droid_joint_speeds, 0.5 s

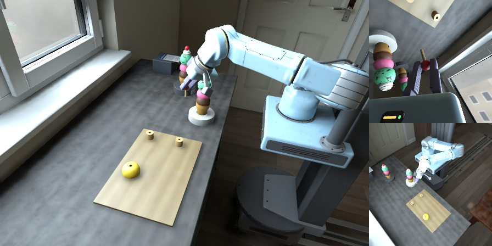R joints -94 70 -102 110 54 75 2, 486 303 991, 52 -5 -85, 59 74 31, 18. Torso joints 460. Camera 302 1021 1398, 19 -78 -60, -96 -28 6

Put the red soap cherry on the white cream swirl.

[-0.18, -0.29, -0.22, 0.55, 0.19, -0.56, -1.08, 0.79, 0.001]
